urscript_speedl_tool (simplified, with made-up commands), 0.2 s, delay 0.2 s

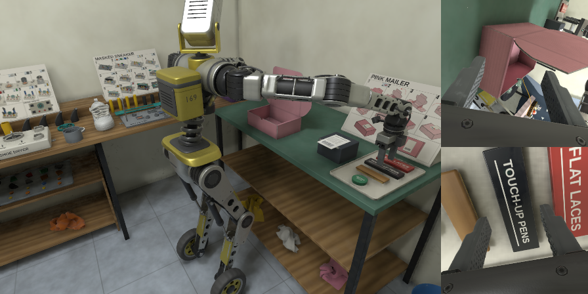R 600 589 905, 2 100 1, 87 -2 49, 56. L 184 491 1601, 45 50 -74, 27 -87 -41, 64. Base. Camera 642, -3 48 87, 100 6 0

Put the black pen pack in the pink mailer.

right: speedl(in_tool([0.000, 0.006, 0.074, 0.00, 0.00, -0.09]), a=5)
right: rq_move(124)
left: speedl(in_tool([0.000, 0.000, 0.000, 0.00, 0.00, 0.00]), a=5)
left: rq_move(106)
set_base([0.000, 0.000, 0.00])
